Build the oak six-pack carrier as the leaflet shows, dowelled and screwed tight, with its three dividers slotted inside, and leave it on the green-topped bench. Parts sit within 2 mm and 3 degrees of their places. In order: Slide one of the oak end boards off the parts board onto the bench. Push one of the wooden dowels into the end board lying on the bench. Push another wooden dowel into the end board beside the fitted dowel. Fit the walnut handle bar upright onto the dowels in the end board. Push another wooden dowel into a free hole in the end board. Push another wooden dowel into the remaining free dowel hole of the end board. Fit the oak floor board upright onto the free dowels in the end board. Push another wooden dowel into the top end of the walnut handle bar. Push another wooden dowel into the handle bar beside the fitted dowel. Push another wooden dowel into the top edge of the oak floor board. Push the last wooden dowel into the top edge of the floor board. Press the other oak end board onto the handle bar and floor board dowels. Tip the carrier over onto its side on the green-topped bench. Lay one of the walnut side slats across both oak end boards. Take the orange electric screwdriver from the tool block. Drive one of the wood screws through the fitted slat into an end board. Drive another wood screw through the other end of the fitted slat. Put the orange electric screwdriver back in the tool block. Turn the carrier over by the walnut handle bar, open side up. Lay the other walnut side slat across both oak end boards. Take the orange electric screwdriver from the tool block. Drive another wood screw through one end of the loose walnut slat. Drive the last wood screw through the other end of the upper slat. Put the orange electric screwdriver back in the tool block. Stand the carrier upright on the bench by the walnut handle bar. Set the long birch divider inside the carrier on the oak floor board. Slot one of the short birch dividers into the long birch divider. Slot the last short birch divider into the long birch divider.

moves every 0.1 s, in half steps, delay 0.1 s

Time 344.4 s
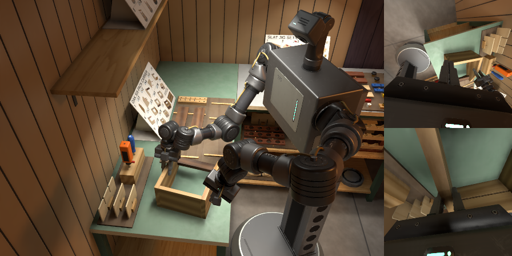C539 R460784514490595469594499467020e530747550 L509734437474595517421468552000e565644382

R500496500498500501500
hold
hold
hold
R502500499500500500520
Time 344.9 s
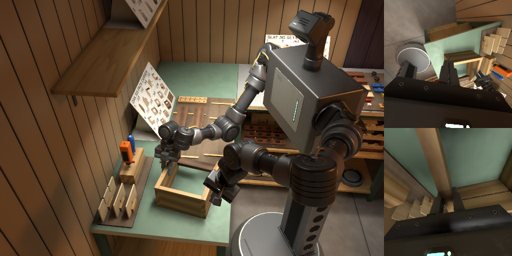C539 R460784514490594469595499467020e530747550 L509734436474595517421468552000e565644382

hold
hold
hold
R500500500
hold
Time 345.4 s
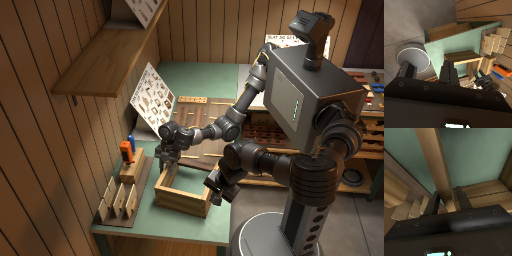C539 R460784513490594469595499467040e530747550 L509734436473595517421468552000e565644382

hold
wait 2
R502488503
R505472507503500500540
R505452514504500502540
R506438523503498505538
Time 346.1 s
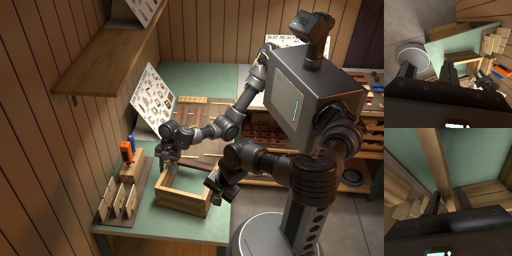C539 R461780514489595470595500467052e528747555 L509734436474595517421468552000e565644382

R504444529508490511500
R500460532514484520500
R498482528518478526500
R497492527521478529500
R497498524522476531500
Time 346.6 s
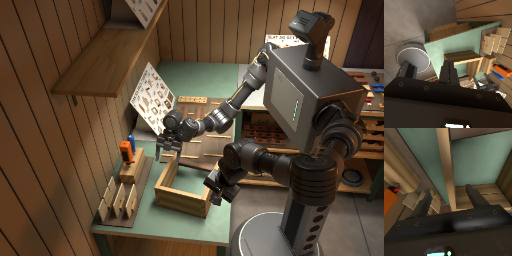C539 R461771520480595477596514476082e524748567 L509734437474595517421468552000e565644382

R495498523520478532500
R495498523520476532500
R493496525520478532500
R495498523521478529500
R493498522521478529500
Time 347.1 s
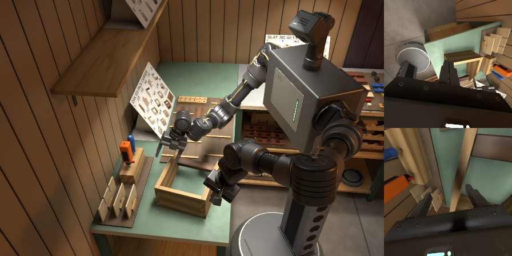C539 R460770526457589488590544502082e526751581 L509734437474595517421468552000e565644382

R495496521521478529500
R495494521520478532500
R495494521520478532500
R493494522520476532500
R495494521521476529500
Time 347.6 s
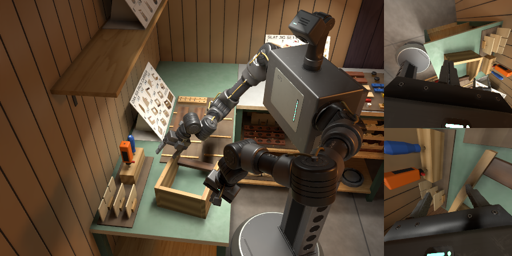C539 R458769531439579493575561524082e525749593 L509734436474595517421468552000e565644382

R497494520521476529500
R498494521521476529500
R497494524521476529500
R501494529521476527500
R501494533523474525500e461436542
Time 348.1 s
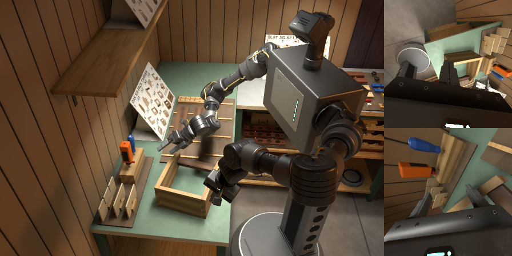C539 R457768536422562492551571549082e516737609 L509734437474595517421468552000e565644382

R505496538523472523500e487458548
R508500543524470520500e508472560
R510498549524468517500e516466574
R512498555525468514500e522458587
R514500561524466510500e524440596
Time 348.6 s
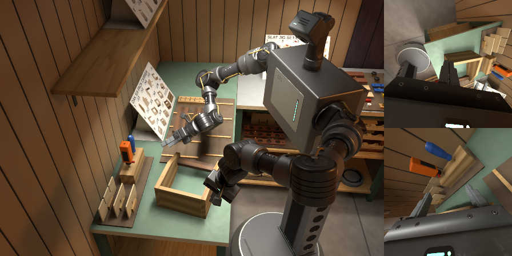C539 R458767545415549483524566571082e512725623 L509734436474595517421468552000e565644382

R516502567526466506500
R519504575526466499500
R523506582527466493500
R525508588526466489500
R527510591527468486500
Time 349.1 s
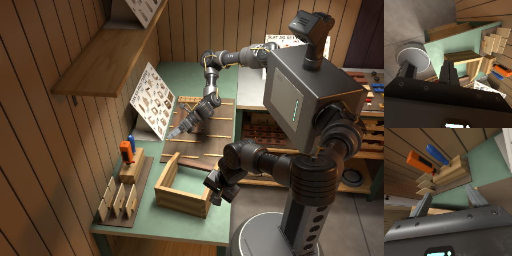C539 R462767564421552469497547588082e521704650 L509734437474595517421468552000e565644382

R527510594527468483500
R527510594527468483500
R525508595527468483500
R527510594527470483500
R527510594527470483500
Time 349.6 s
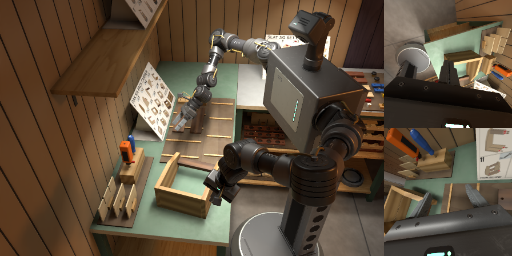C539 R469769586437569464477529593082e534686664 L509734437474595517421468552000e565644382

R528512588527468483500
R527514584527468486500
R528518581525468487500
R529522580525466487500
R529522575525466487500
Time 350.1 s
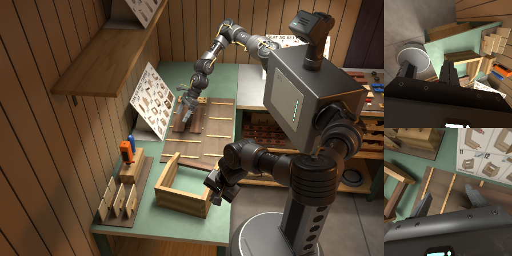C539 R475772605454582466457514589082e542680668 L509734437474595517421468552000e565644382

R531524571524464488500
R532526570524464488500
R531528569522464489500
R532530566522464489500
R532532563522464489500
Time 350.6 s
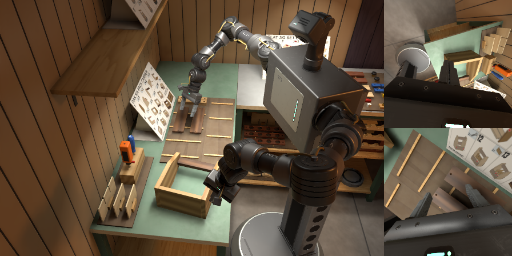C539 R483778622472591471433503575082e545678670 L509734437474595517421468552000e565644382

R534532562522464489500
R531534559523464491500
R533534557521464492500
R533536557520462491500
R534536559520462491500
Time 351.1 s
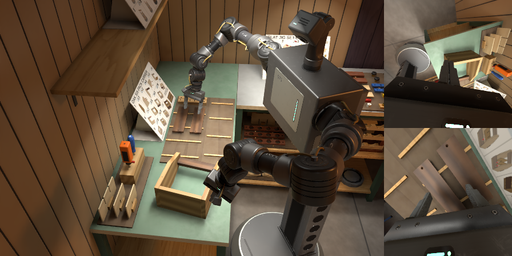C539 R491787638487598483412497548082e543680669 L509734437474595517421468552000e565644382

R533536557520462491500 L500500500
R533536557522462489500
R529532551519466492500e483508493
R524526544517472493500e485504493
R515516528512482496500
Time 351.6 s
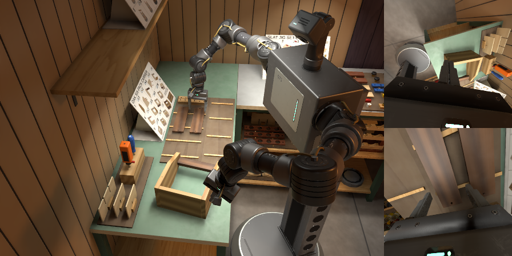C539 R499795652498600496402499519082e540682668 L509734437474595517421468552000e565644382

R508506514
R502500503
hold
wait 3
R503500500
R506500505 L502500499 B500500503
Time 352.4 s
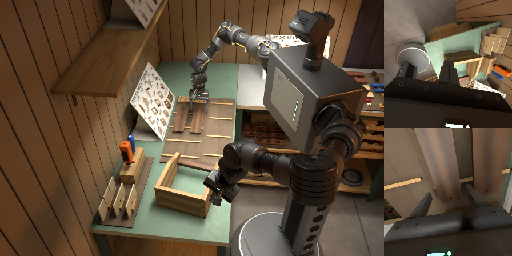C539 R500797654500600500401500514082e540682667 L509734437474595517421468552000e565644382

R511500509500502500500 L505500494500498500500 B500500509
R511500509 L511500488500496500500 B500500514
R513498508500504500500 L516500481500496500500 B500500518
R516498513500504500500 L515500482500496500500 B500500519
R523498518500506500500 L511500488 B500500519
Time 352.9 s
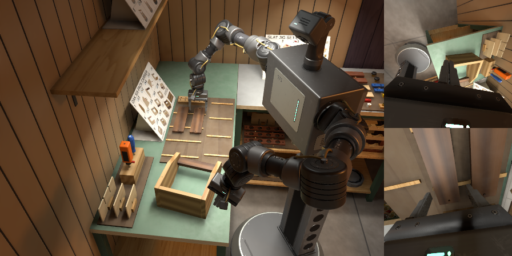C539 R498797652500600500401500512082e537681666 L513734431473595516418469548000e571644379

R526500523500506500500 B500500517
R527502525500506500500 L500500503 B500500513
R524502524 L492498510500502500500 B500500508
R523500523500504500500 L486500515500504500500
R520500518498504501500 L484500516
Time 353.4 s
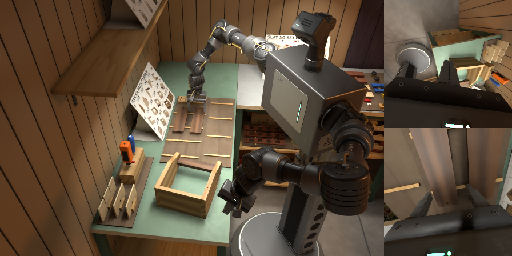C539 R497797652500600501401500511082e535679664 L519734425472595514415468543000e580644377

R518500515500504500500 L488500511500504500500
R511500509500504500500 L493500507
hold
L498500501
hold
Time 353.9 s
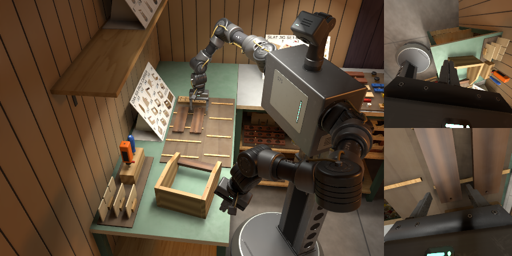C539 R500797654500600500401500514082e537678665 L517734428472595515416468545000e577644378

hold
hold
R500508500
R500516500
R500526500
R498530501
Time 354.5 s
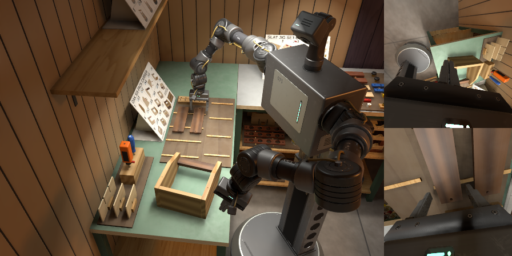C539 R500798654500600500401500514082e536679665 L517734428472595515416468545000e577644378

R500528503
R498522501
R500514500
hold
hold
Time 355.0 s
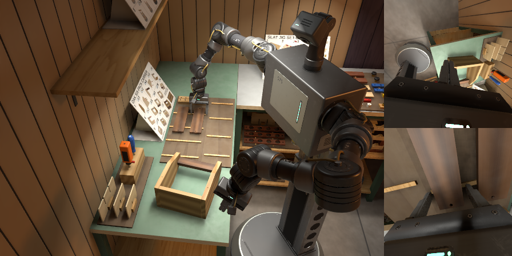C539 R500804654500600500401500514082e532682663 L517734428472595515416468545000e577644378

R500500500499500498460
R500500500499500498460
R500500500500500500460
R500500500500500500460
R500500500500500500490
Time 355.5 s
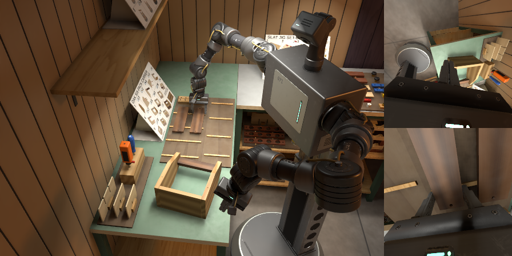C539 R500804654500600500401500514065e532682663 L517734428472595515416468545000e577644378

R500502500500500500490
R500500500500500500490
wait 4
R500484500
R499466496500498500500
R494442477501494502500
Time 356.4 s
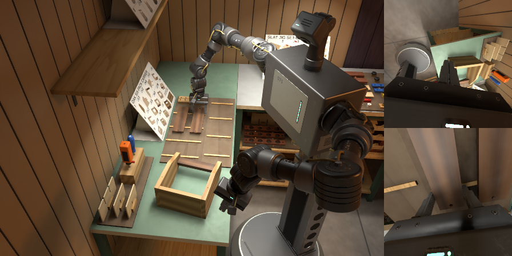C539 R500804654500600500401500514065e532682663 L517734428472595515416468545000e577644378

R488432455500488500500
R477436423498480501500
R471450400499472498500
R467460387500468500500
R464462383500468500500
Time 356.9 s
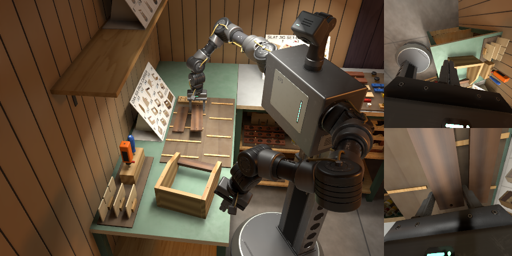C539 R496790642500600500400500502065e535678664 L517734428472595515416468545000e577644378

R467462384500468500500
R470462384499468498500
R470460384499468498500e425506450
R469460383499468498500e424506444
R465462385500470500500e419502434
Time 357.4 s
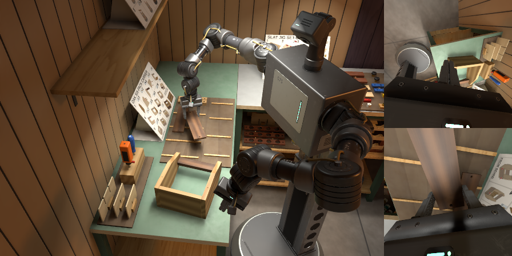C539 R488780611500600500404500472065e516681653 L517734428472595515416468545000e577644378

R467464381500470500500
R469466383500470500500
R471468379500468500500e421486412
R472474380500470500500e420472397
R472476380500470500500e426468391
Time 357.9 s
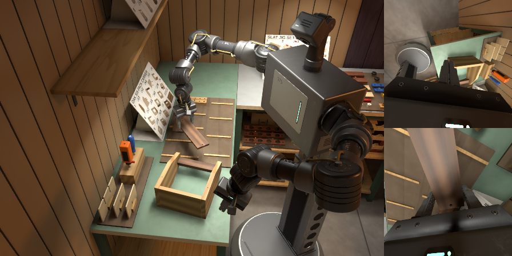C539 R481773586500600500413500451065e501681637 L517734428472595515416468545000e577645378

R474480379499472498500e435472387
R475486378497472500500e441472385
R476488375498472501500
R478492379498472501500
R478490376500474500500
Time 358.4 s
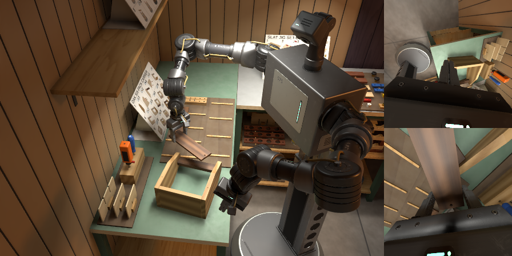C539 R474768553500600500429500430065e483674604 L517734428472595515416468545000e577645378

R478494376500474500500
R478496376500474500500
R478496376498474501500e490494378
R478494376498474501500
R480494377498474501500
